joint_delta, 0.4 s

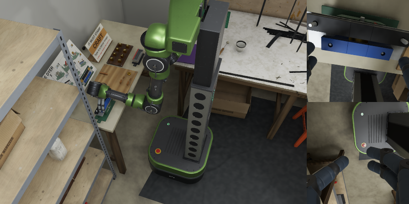R joints -76 -37 136 -39 -87 -107, 194 -76 903, 0 0 -100, -100 -1 0, 27, tips 0 -22 146, 12 21 147, -12 22 146. L joints 7 0 104 41 -101 99, 471 193 882, -1 0 -100, 10 -99 0, 125, tips 0 72 145, 12 -71 147, -12 -70 147. Torso joints 692. Base. Camera -238 1089 2369, 23 -54 -81, -94 -34 -4

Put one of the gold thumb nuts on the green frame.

R500500500500500500501t500501499i500500500m500500500 L499502512502489511495t500495500i500504500m500503500 B500500500
